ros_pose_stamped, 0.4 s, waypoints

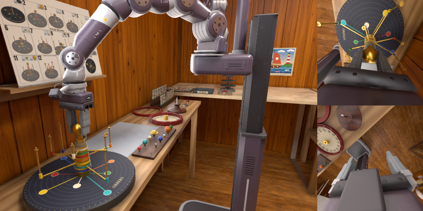R 177 -446 297, 0 0 -100, -47 -88 0, 94. L 410 562 195, 0 0 -100, 100 -4 0, 41. Base. Camera -37 1040 426, 33 -91 -24, -94 -34 0
right_pose: {position: {x: 0.1774, y: -0.4458, z: 0.2974}, orientation: {x: 0.970, y: -0.244, z: -0.001, w: 0.000}}
right_gripper: {position: 0.0940}
left_pose: {position: {x: 0.4097, y: 0.5618, z: 0.1945}, orientation: {x: -0.720, y: -0.694, z: -0.002, w: 0.001}}
left_gripper: {position: 0.0406}
base: {forward: 0.0000, left: 0.0000, turn_left: 0.000}

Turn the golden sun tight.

right_pose: {position: {x: 0.1773, y: -0.4455, z: 0.2975}, orientation: {x: 0.970, y: -0.244, z: -0.001, w: -0.001}}
left_pose: {position: {x: 0.4085, y: 0.5628, z: 0.1955}, orientation: {x: -0.850, y: -0.527, z: -0.003, w: 0.001}}
left_gripper: {position: 0.0356}
base: {forward: -0.0001, left: 0.0001, turn_left: 0.000}
